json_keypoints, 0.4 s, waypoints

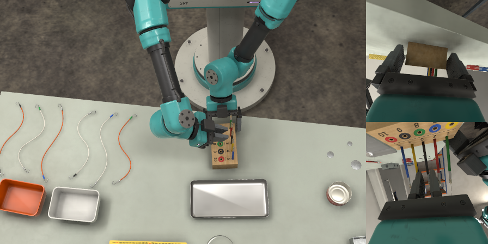R 751 -21 930, -6 82 -57, -100 -6 1, 15. L 684 -17 830, 62 4 -78, -6 100 0, 94. Camera 1286 -26 2260, -40 -8 -92, -3 100 -7
{"right": {"points": [758.1, -118.8, 999.1, 768.8, -19.5, 930.3, 734.2, -21.7, 930.6]}, "left": {"points": [610.0, -21.7, 924.0, 680.9, 39.6, 829.9, 687.7, -74.2, 829.9]}}

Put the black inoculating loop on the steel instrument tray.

{"right": {"points": [756.3, -110.3, 994.5, 767.5, -11.3, 925.4, 732.9, -13.4, 925.4]}, "left": {"points": [610.0, -21.7, 924.0, 682.2, 18.5, 829.9, 686.5, -53.0, 829.9]}}
